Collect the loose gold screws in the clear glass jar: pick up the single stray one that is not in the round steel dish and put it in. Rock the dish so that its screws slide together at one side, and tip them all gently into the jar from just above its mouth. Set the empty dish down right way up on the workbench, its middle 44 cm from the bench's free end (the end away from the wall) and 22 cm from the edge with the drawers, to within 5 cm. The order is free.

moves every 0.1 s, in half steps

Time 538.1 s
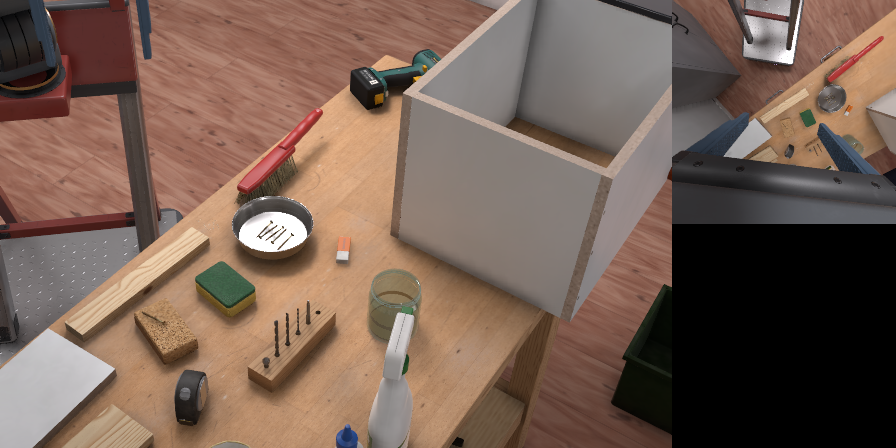C543 R418691537499600500598501519128e361642622

R500500500500500500496
R501508496500498500500
R504518491500494500485
R508538479500488500500
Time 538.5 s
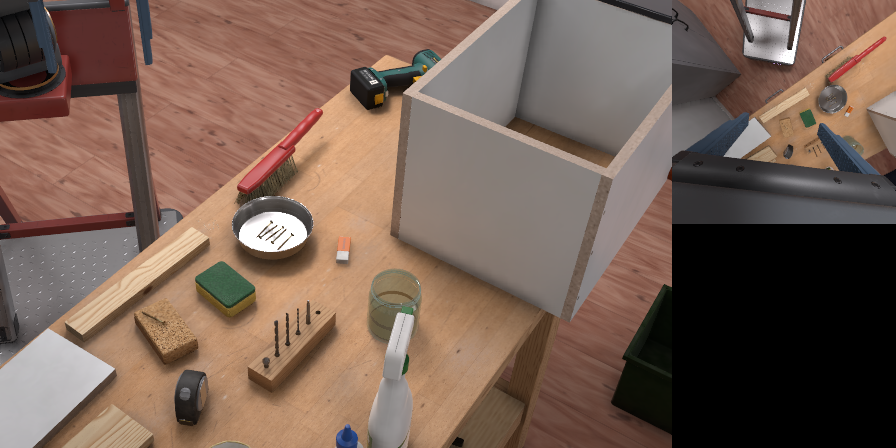C543 R419694535499600500598501522124e362642622

R514562468500480500472
R516580458500476500500
R519588453500472500488
R519592451498472500500
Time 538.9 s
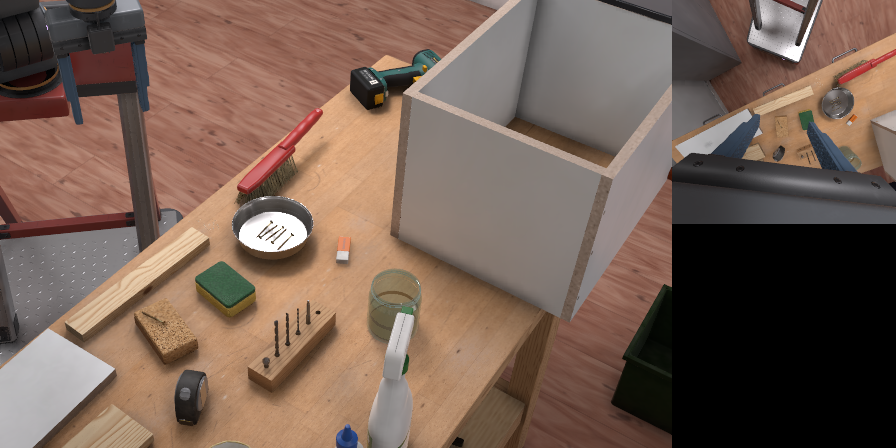C543 R422711526499600500591501540088e365644615

R519594451498472498487
R517592452498470498500
R519594451500470500487
R519594451498472500500
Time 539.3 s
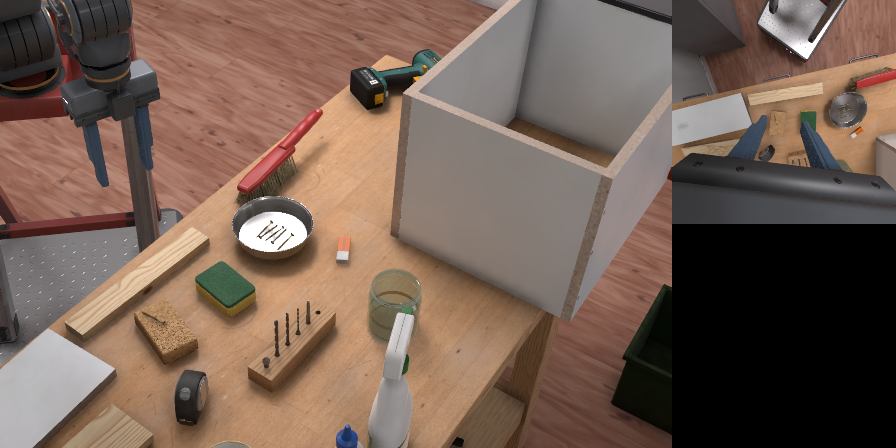C543 R426732515499600501580500560062e371648605

R519594451498472500487
R519592453498472500500
R519594451498472500490
R516590454498472498500
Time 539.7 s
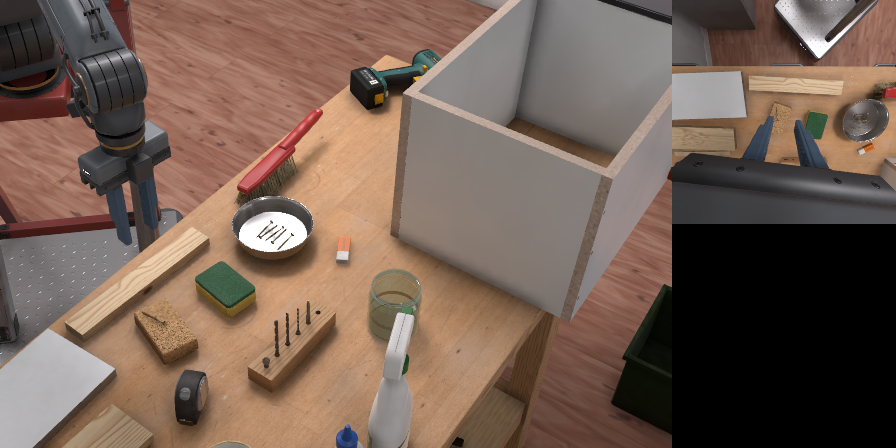C543 R430753505499600500565500576039e377655594

R516590458498476498495
R512588466498480500500
R511586473500484500500
R507582483500490500500
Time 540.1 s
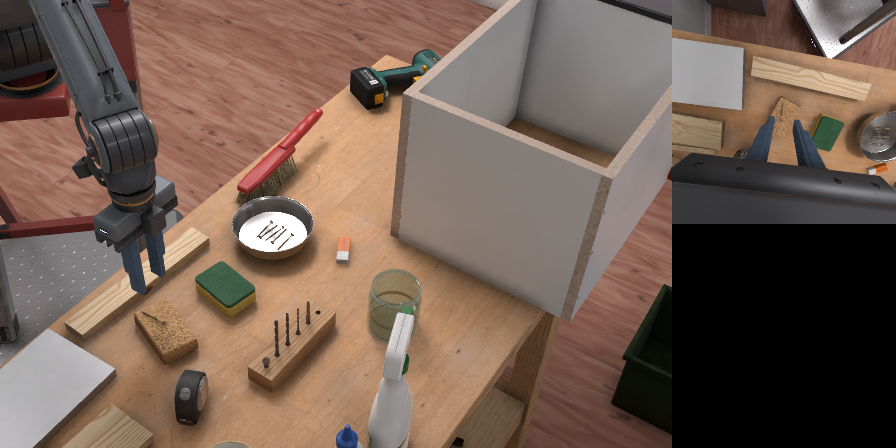C543 R433772498500600501554499584034e383663584

R504578489498494500500
R501562494
R500544498498500500497
R500524500500500500497
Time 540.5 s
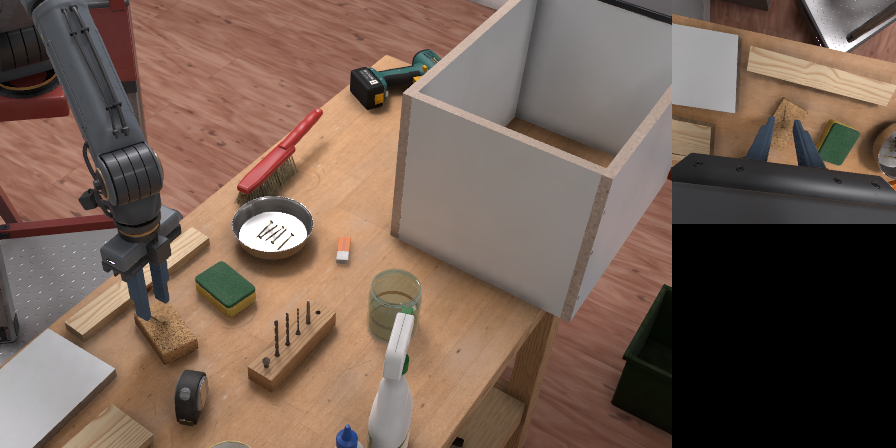C543 R433785497500600500552500585034e385668579

hold
hold
R500498500500500500497
R500500500500500500497
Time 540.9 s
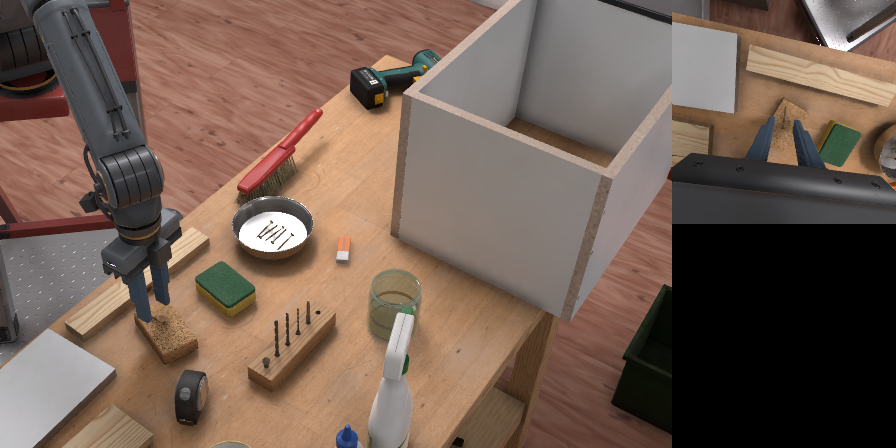C543 R433785497500600500552500585033e386668579

hold
hold
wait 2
R498504502
R496506501500500500497
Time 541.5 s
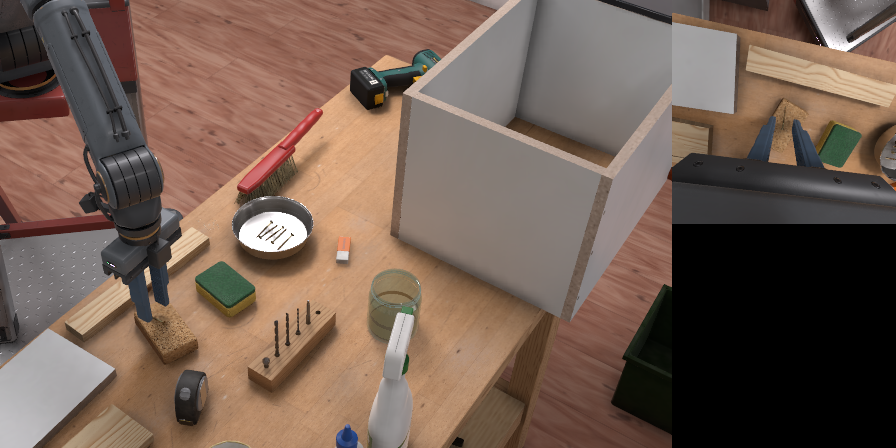C543 R433786497500600500552500585031e386668579

R496508501
R498508502500498500500
R498510502
R498508500498498500494
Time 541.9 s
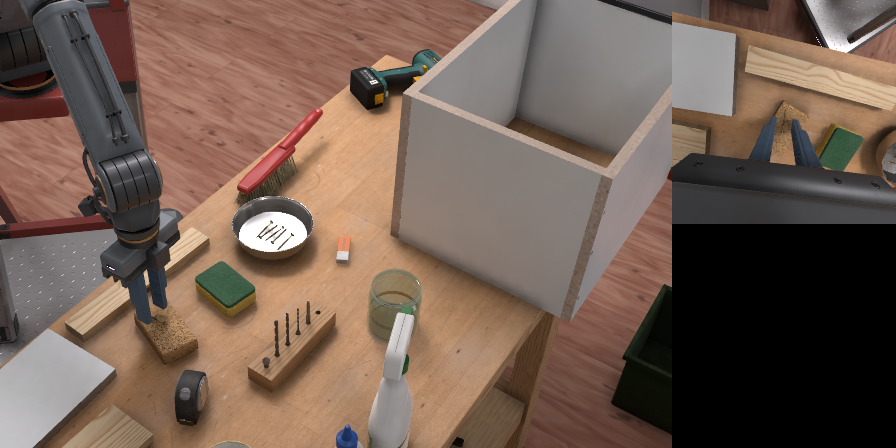C543 R432788497500600500551500586024e386668578

R498508500
R498508502500498500500
R498510502
R498508500
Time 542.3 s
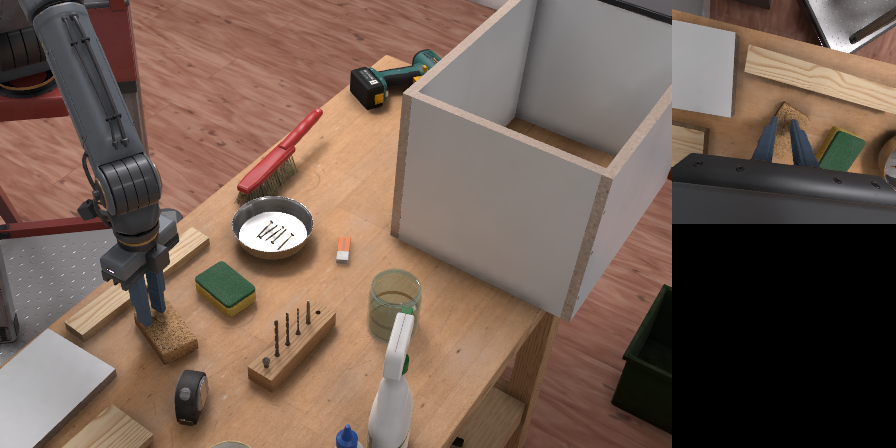C543 R432789497500600500550500587024e386669578

R500508500
R500508500
R500508500
R500508500
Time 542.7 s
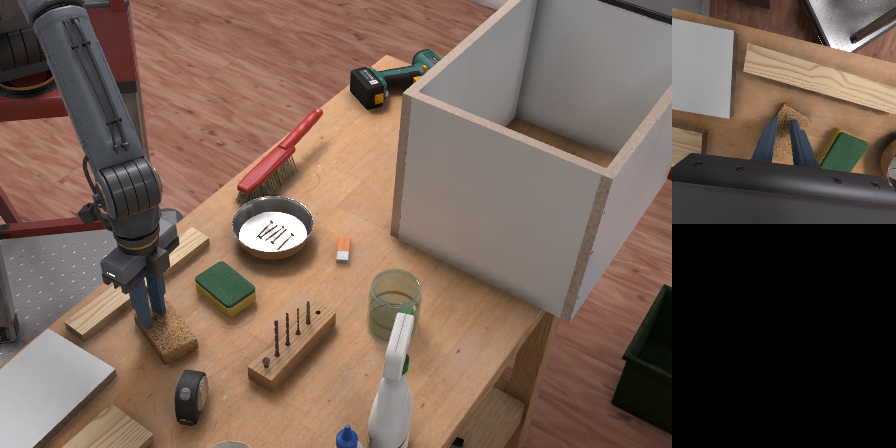C543 R432791497500600500550500587024e386669578

R500508500
R500500500
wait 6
R500498500500500500476
hold
hold
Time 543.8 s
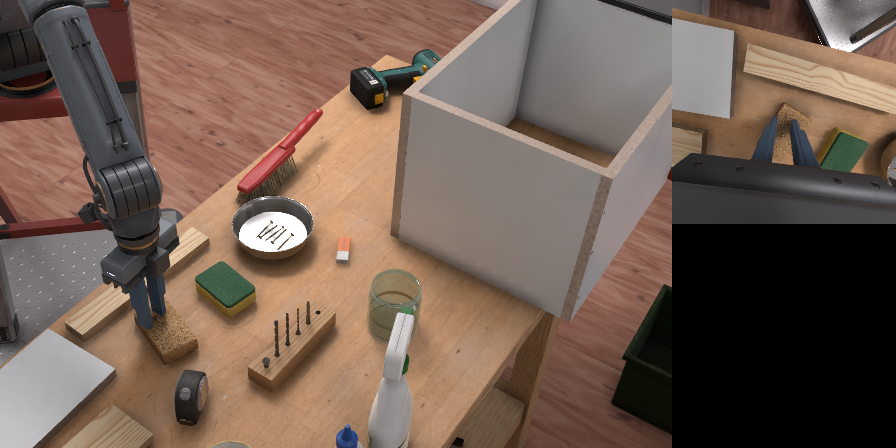C543 R432791497500600500550500587023e386669578

hold
hold
hold
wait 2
R500486502
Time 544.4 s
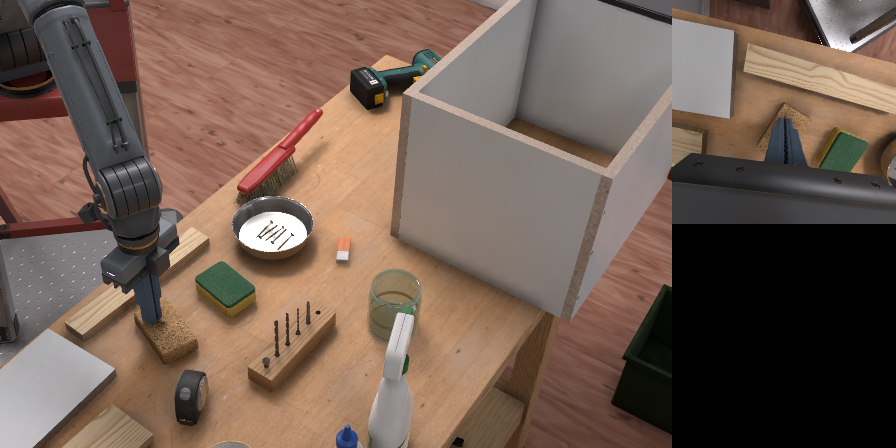C543 R432791497500600500550500587002e386669578

R502470502
R506442501500500498500
R512422500
R530410501499502496500
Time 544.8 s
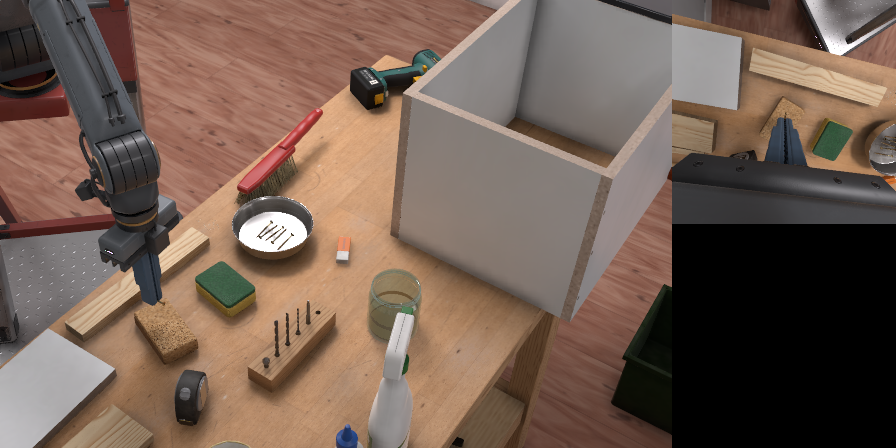C543 R434777497501600500550500586002e384666581

R554414504497504493500
R576428505495506491500
R593446504494508491500
R601458506494508489500
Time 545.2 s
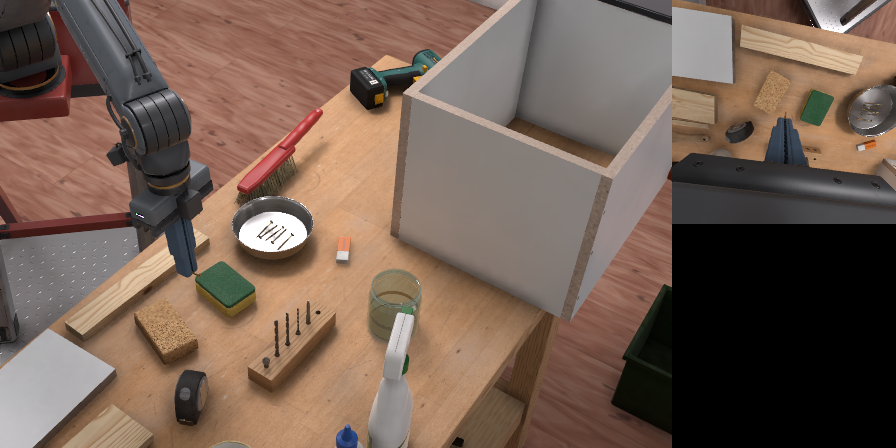C543 R452762498507600495555500584002e387664585

R606466507494508487500
R609474505494508487500
R609478505492508486500
R609484505492508486500
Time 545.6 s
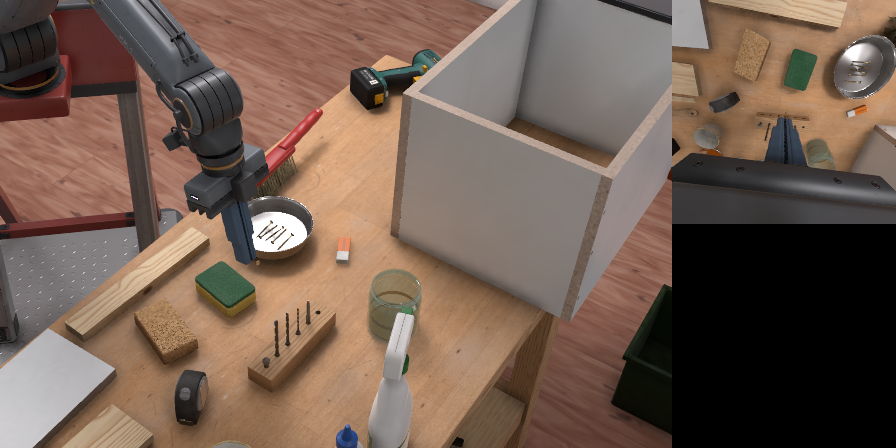C543 R475757500515598490560499580002e395668586

R609488505492508486500
R611496506492508486500
R611500506493508484500
R611506506493508484500
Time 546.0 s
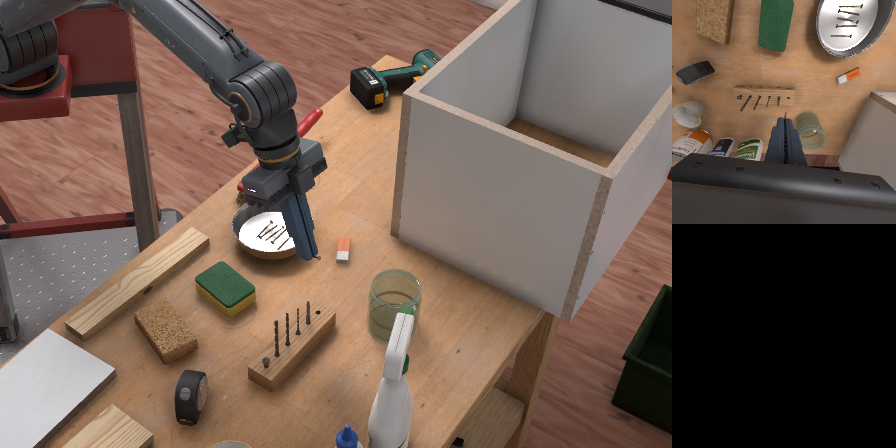C543 R500756501524596483565497576002e406676586

R609510505492508486500
R607512505492508486500
R603516506494508487500
R590522506495506491500
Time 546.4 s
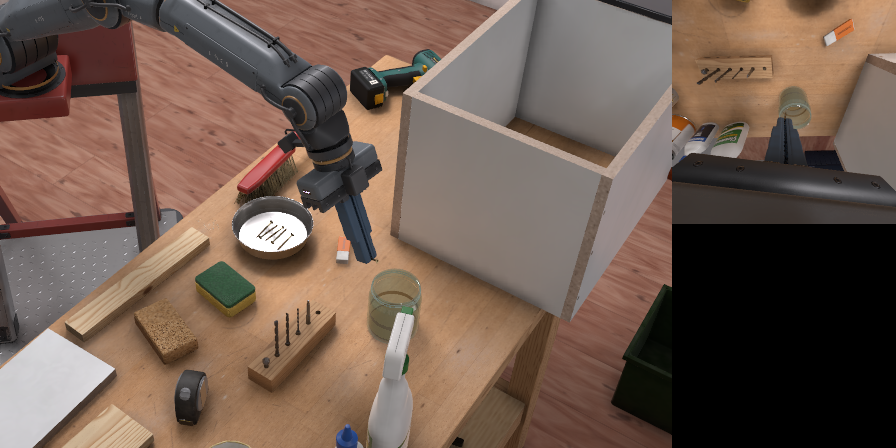C543 R523759502531592477569495572002e417688585

R577532504497504493500
R553528501
R530520501498500498500
R514510500
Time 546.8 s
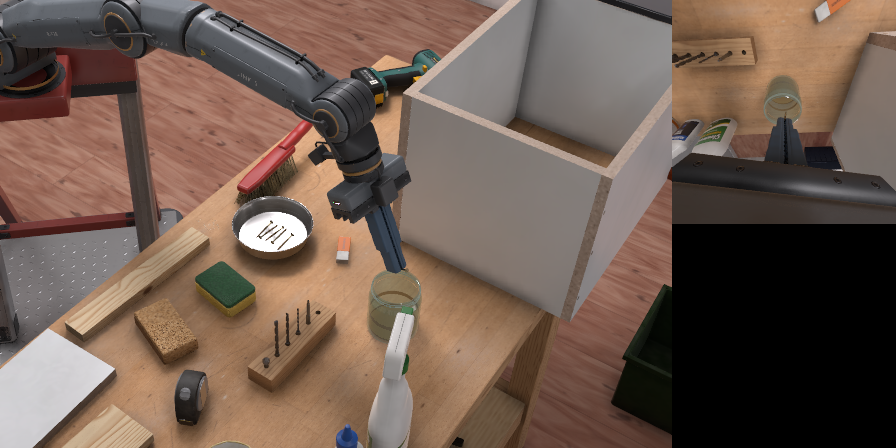C543 R533765503533591476570494572002e425701584

hold
hold
hold
R501508496
R503518494
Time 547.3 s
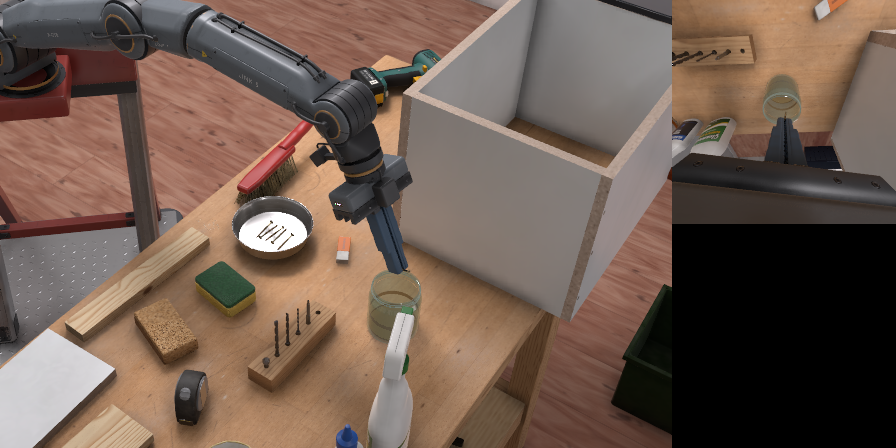C543 R533765503533591476570494572002e426702583

R506534491
R506540489
R505544493
R502544498
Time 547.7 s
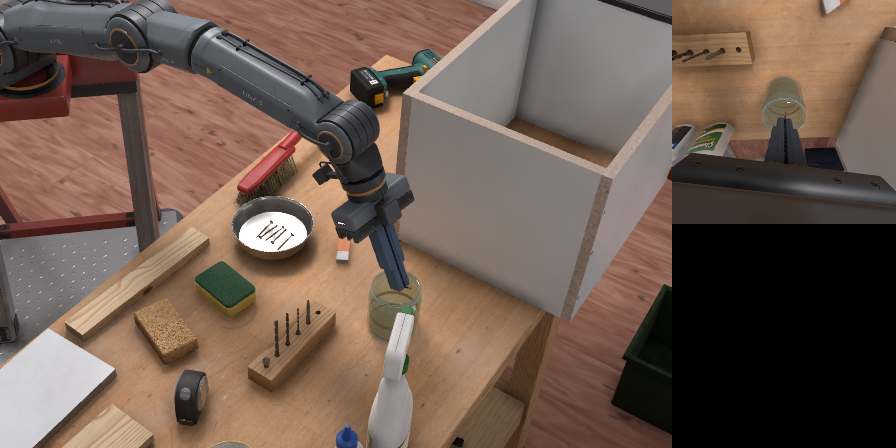C543 R534774501533591476570494572002e427707582

R502542500
R502542502
R502534502
R502524500500500500510
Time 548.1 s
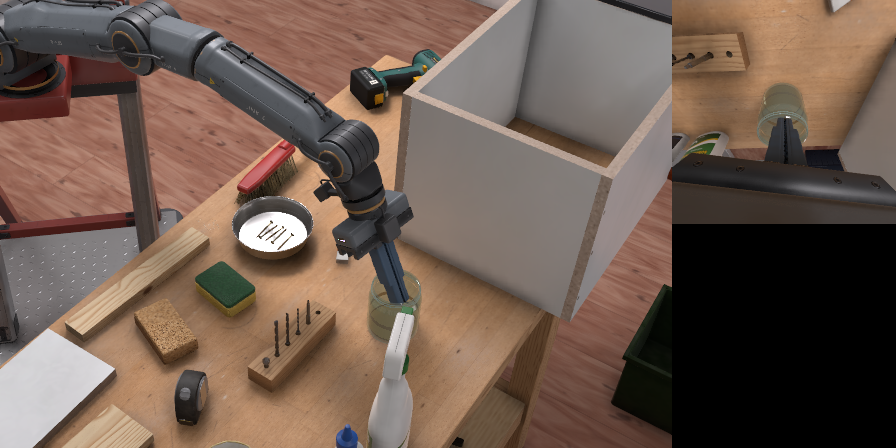C543 R535783501533591476570494572002e428708582

hold
R500504502
hold
hold
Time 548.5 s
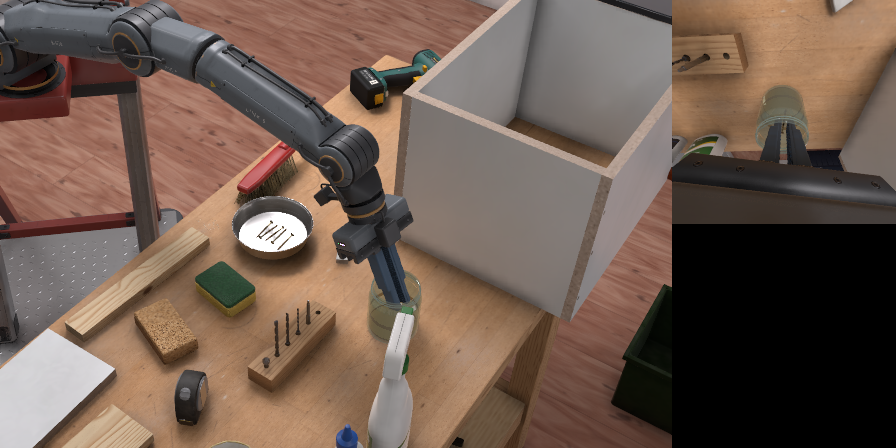C543 R535784501533591476570494572012e428708582

hold
hold
hold
hold
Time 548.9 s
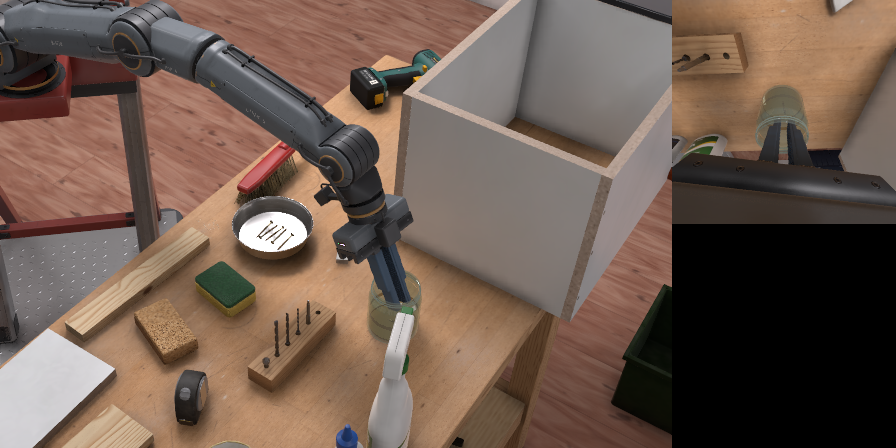C543 R535784501533591476570494572012e428708582

R500488498
R498472498
R496454497
R494438499
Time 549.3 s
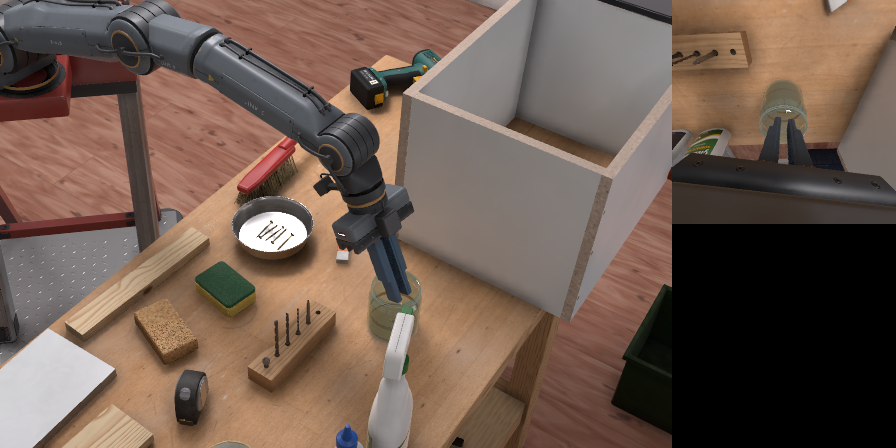C543 R535777501533591476570494572012e428708582

R489424504
R479414513500500500503
R461420524504502501500
R441436532508502501506
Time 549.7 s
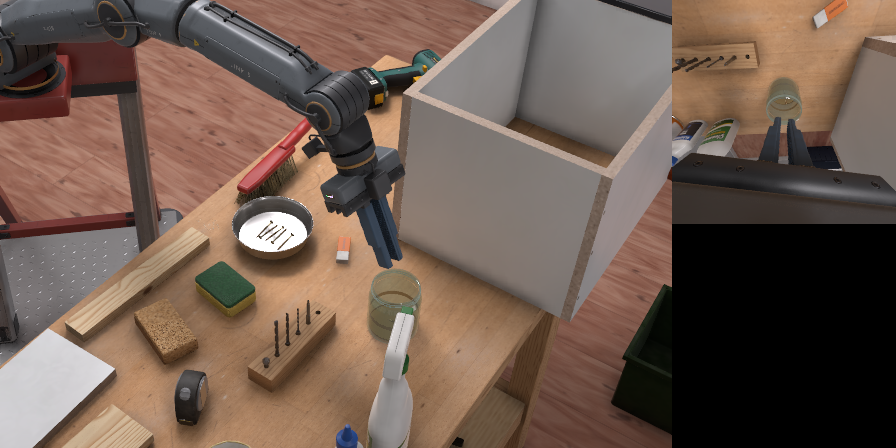C543 R528760505532592477570493571012e423696585

R424468539512504500500
R413496545516506501510
R408510549518506501500
R408512549520506504512
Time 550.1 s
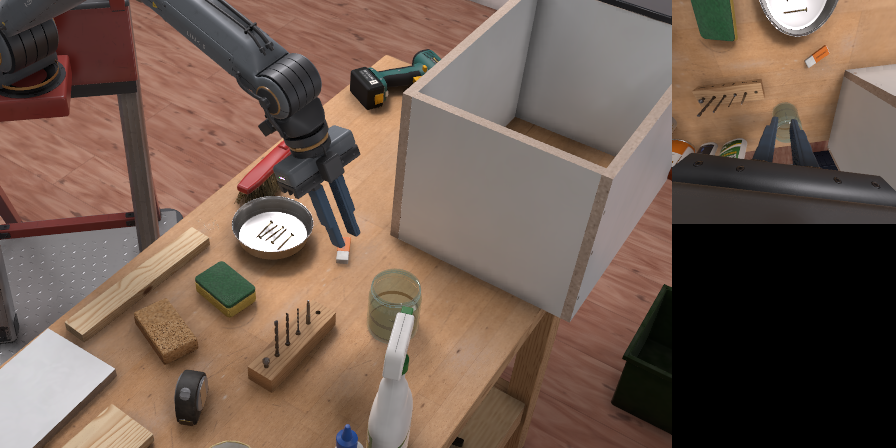C543 R509759514532594486573485567026e409675591

R406512546520506504500
R410514547520506502504
R408512547520506502500
R408512549520506504503
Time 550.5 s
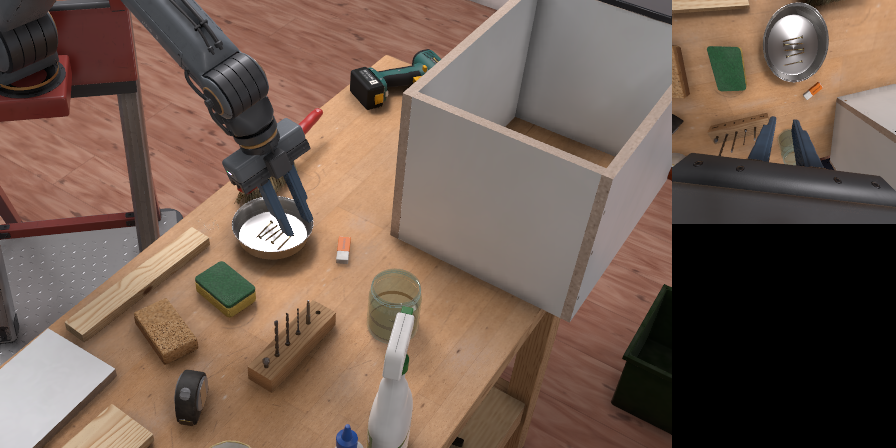C543 R489762525531595498576476560033e397663596

R408512547518506503500
R408512547518506503504
R410514547520506504500
R414518548518504501503
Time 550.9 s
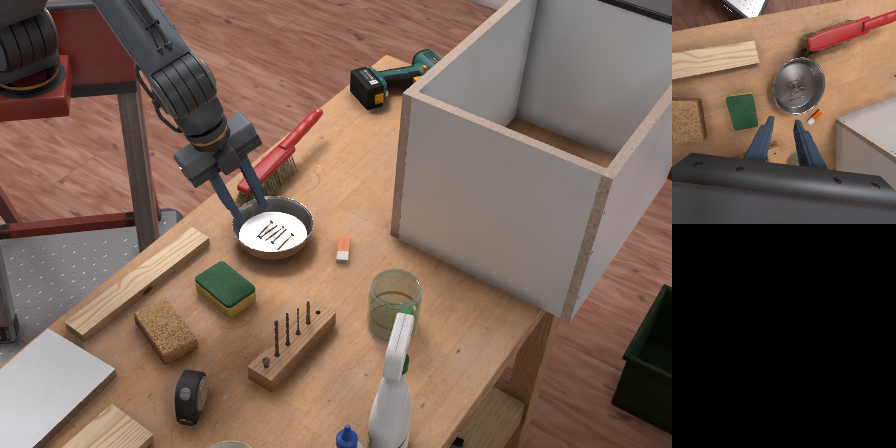C543 R469764535530595510579470553040e385655600

R429534544516504501500
R446548539514504502500
R472560530509502504500
R490562521506502503500
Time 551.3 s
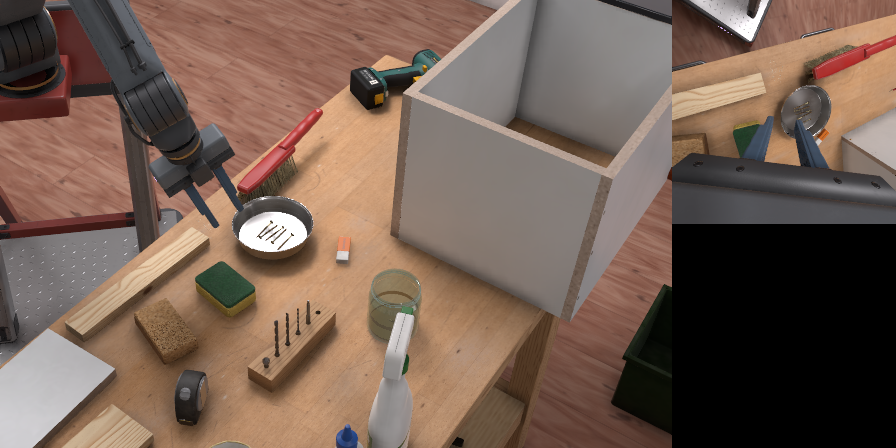C543 R460775543530594517581466548040e381653601

R504550513
R505532507
R504514501
hold
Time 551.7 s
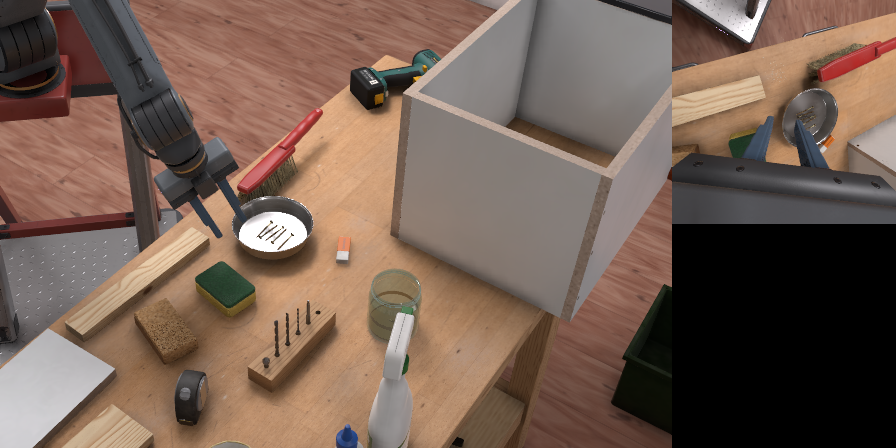C543 R460782544529594517581466548040e384655599

R500500500
hold
R500502500
R504510501
R508522503500500500494
R511536506
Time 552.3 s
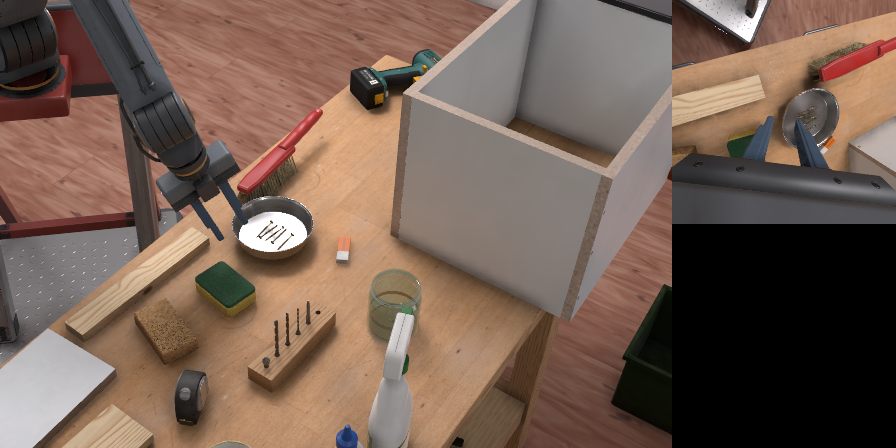C543 R461784545529594517581466548040e385656598

R511544506500500498492
R511538506
R508528503500500500500
R506514503
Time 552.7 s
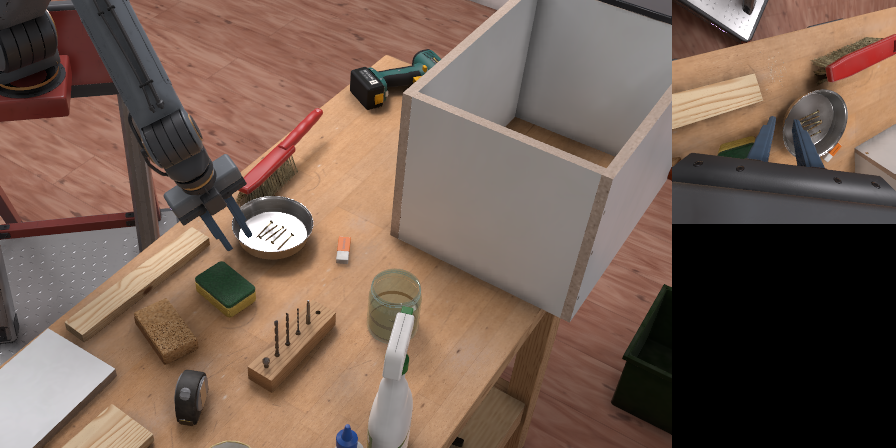C543 R463792546529594518581466548032e389659595

R502506500
hold
R498500500500500500468
hold
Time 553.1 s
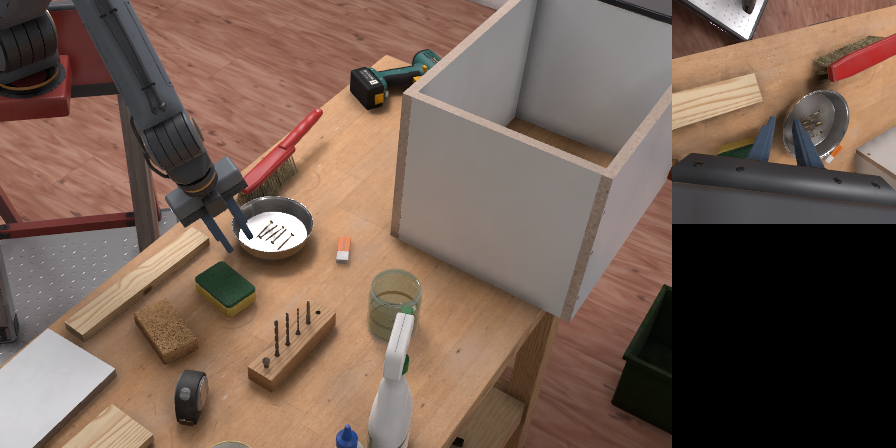C543 R464793546529594517581466548032e389659595

hold
hold
hold
hold
hold
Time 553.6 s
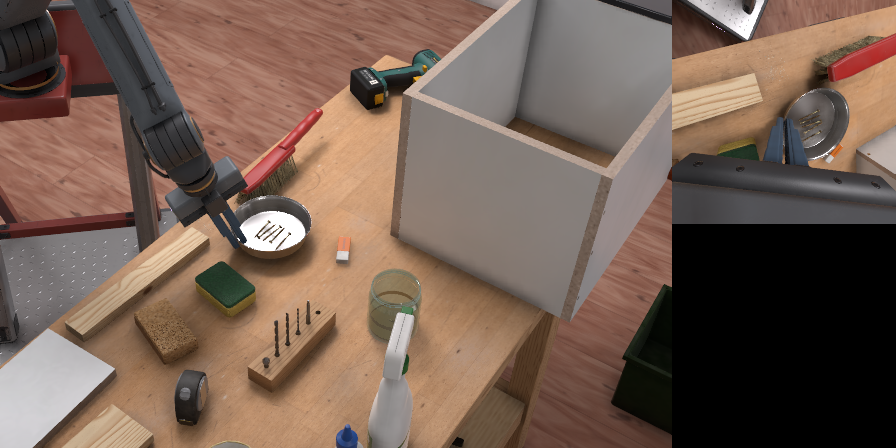C543 R464793546529594518581466548005e389659595

hold
R503490496
R505474493
R511450486
R513430482
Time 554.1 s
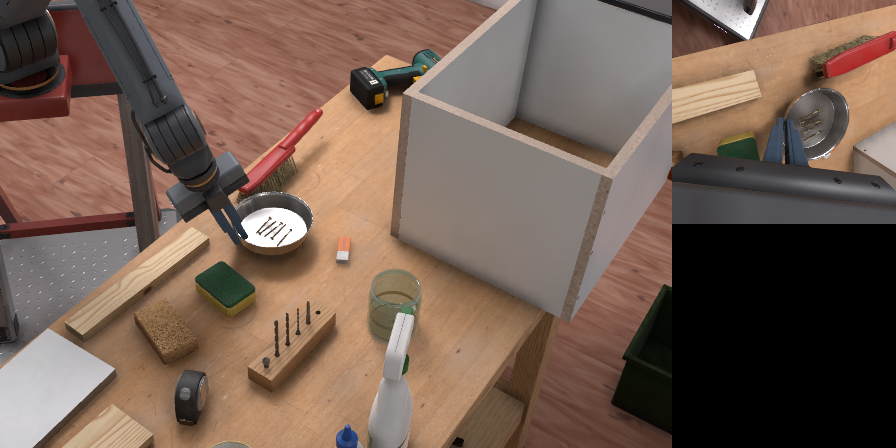C543 R465788544529594517581467548005e388658596

R514414480
R516406478498502498500
R527410464491504496500
R539420450483506495500
